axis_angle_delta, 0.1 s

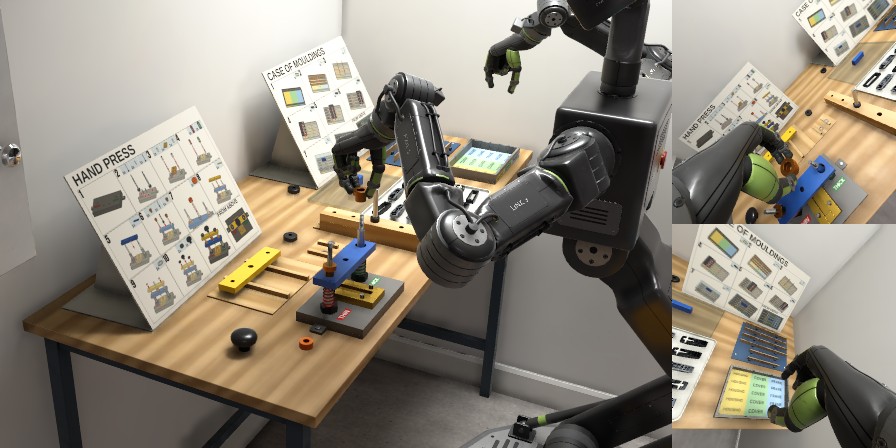R 342 -419 232, 0 1 -100, 94 -35 0, 27, tips 15 18 125, 15 75 126, 7 44 74, -10 40 66, -21 39 60. L 391 278 217, 0 0 -100, -97 26 0, 21, tips 15 -28 124, 24 -63 125, 6 -64 126, -11 -42 56, -22 -42 51. Base. Camera -184 1580 828, 39 -81 -43, -90 -44 2

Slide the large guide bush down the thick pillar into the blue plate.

right position: 0.1 -0.1 -0.1; rotation: 0.63 -0.74 0.24 0.1; gripper: 2.7; thumb: 0.1 0.0 0.0; index: 0.0 0.0 0.0; middle: -0.1 0.0 -0.1; ring: 0.0 0.0 -0.1; little: 0.1 0.0 -0.1
left position: 0.5 -2.3 -2.0; rotation: 0.03 0.74 -0.67 0.2; gripper: 0.6; thumb: 0.1 -0.9 -0.2; index: -0.1 0.4 -0.1; middle: 0.0 0.4 -0.2; ring: 0.0 0.0 0.0; little: 0.0 0.0 0.0
base: 0.0 0.0 0.0
